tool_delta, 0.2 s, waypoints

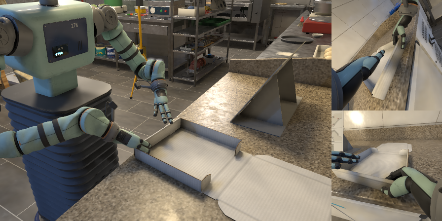R -78 494 722, 41 69 59, 76 9 -64, 5, tips 13 38 103, 18 55 104, 4 56 102. L -19 470 850, 6 98 -20, -28 21 94, 24, tips 47 -87 63, 22 -118 84, 3 -129 86. Base. Camera 516, -1 45 89, 100 1 0

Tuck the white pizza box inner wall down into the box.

R500500501500500500495t501509496i499490497m500498499 L497506525500500501501t501500500i501497497m500501500 B500500500
